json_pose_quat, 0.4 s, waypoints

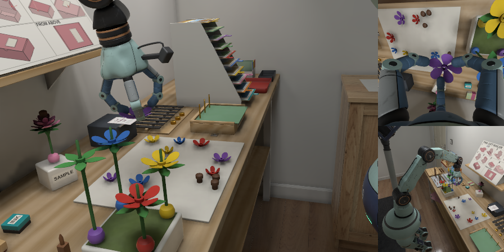R 518 98 1022, -8 -19 -98, 47 86 -20, 47, tips 0 -32 135, 27 15 132, -27 15 133. Base. Camera 191 677 1236, 34 -87 -36, -94 -33 -7
{"arm": {"position": [0.518, 0.098, 1.022], "rotation": [0.017, -0.247, -0.963, 0.102], "gripper": 0.047, "thumb": [0.000, -0.032, 0.135], "index": [0.027, 0.015, 0.132], "middle": [-0.027, 0.015, 0.133]}, "base": [0.000, 0.000, 0.000]}

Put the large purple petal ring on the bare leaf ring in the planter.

{"arm": {"position": [0.531, 0.235, 1.076], "rotation": [0.019, -0.292, -0.952, 0.091], "gripper": 0.032, "index": [0.024, 0.014, 0.131], "middle": [-0.024, 0.014, 0.132]}}
